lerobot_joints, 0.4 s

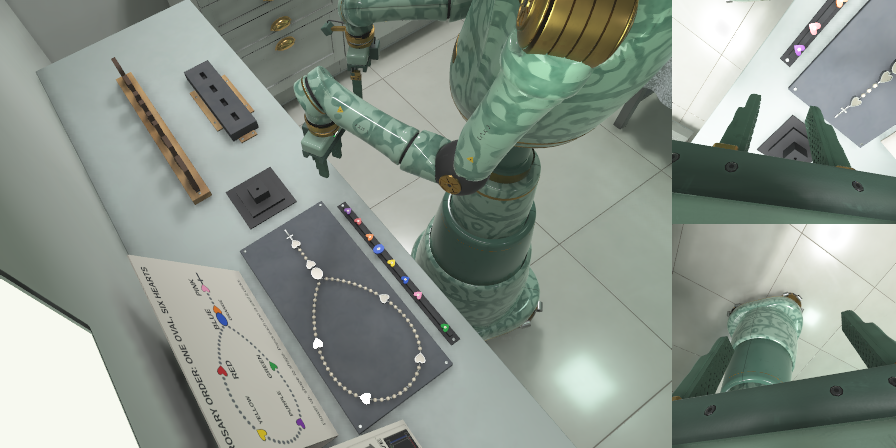R joints 6 -1 -8 84 34 -108 43, 365 -192 960, 0 0 -100, 0 -100 0, 110. L joints 11 2 -23 92 50 -126 51, 373 129 1025, 0 0 -100, 29 96 0, 46. Torso joints 628. Base. Camera 146 757 1895, 18 -47 -86, -97 -21 -9
{"right_j1.pos": 5.6, "right_j2.pos": -1.2, "right_j3.pos": -7.8, "right_j4.pos": 83.7, "right_j5.pos": 34.3, "right_j6.pos": -108.3, "right_j7.pos": 42.6, "right_grip.pos": 100, "left_j1.pos": 10.9, "left_j2.pos": 2.0, "left_j3.pos": -22.7, "left_j4.pos": 91.8, "left_j5.pos": 50.5, "left_j6.pos": -125.5, "left_j7.pos": 50.7, "left_grip.pos": 42, "t1.pos": 628.0, "forward.pos": 0.0, "left.pos": 0.0, "turn_left.pos": 0.0}

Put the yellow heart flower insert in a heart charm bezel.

{"right_j1.pos": 5.6, "right_j2.pos": -1.2, "right_j3.pos": -7.8, "right_j4.pos": 83.7, "right_j5.pos": 34.2, "right_j6.pos": -108.3, "right_j7.pos": 42.6, "right_grip.pos": 100, "left_j1.pos": 4.4, "left_j2.pos": 20.2, "left_j3.pos": -32.0, "left_j4.pos": 98.6, "left_j5.pos": 55.9, "left_j6.pos": -111.1, "left_j7.pos": 12.1, "left_grip.pos": 26, "t1.pos": 628.0, "forward.pos": 0.1, "left.pos": 0.0, "turn_left.pos": 0.0}
